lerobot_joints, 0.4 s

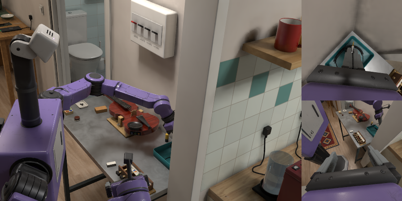R joints 146 93 51 127 121 87 -95, 354 -195 369, -6 84 -54, 97 17 16, 94. L joints 81 61 90 85 69 55 -17, 656 332 137, 52 -20 -83, -45 -89 -7, 7. Torso joints 827. Base. Camera 311 -1012 1123, 12 86 -49, 99 -11 5
{"right_j1.pos": 146.4, "right_j2.pos": 92.8, "right_j3.pos": 51.2, "right_j4.pos": 127.2, "right_j5.pos": 121.3, "right_j6.pos": 87.1, "right_j7.pos": -94.5, "right_grip.pos": 100, "left_j1.pos": 80.6, "left_j2.pos": 60.7, "left_j3.pos": 89.6, "left_j4.pos": 84.9, "left_j5.pos": 68.8, "left_j6.pos": 55.1, "left_j7.pos": -17.1, "left_grip.pos": 7, "t1.pos": 827.1, "forward.pos": 0.0, "left.pos": 0.0, "turn_left.pos": 0.0}

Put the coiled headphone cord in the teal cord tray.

{"right_j1.pos": 146.4, "right_j2.pos": 92.8, "right_j3.pos": 51.2, "right_j4.pos": 127.2, "right_j5.pos": 121.3, "right_j6.pos": 87.1, "right_j7.pos": -94.5, "right_grip.pos": 100, "left_j1.pos": 75.5, "left_j2.pos": 58.3, "left_j3.pos": 87.9, "left_j4.pos": 81.2, "left_j5.pos": 70.1, "left_j6.pos": 50.5, "left_j7.pos": -12.3, "left_grip.pos": 0, "t1.pos": 827.1, "forward.pos": 0.1, "left.pos": 0.0, "turn_left.pos": 0.0}
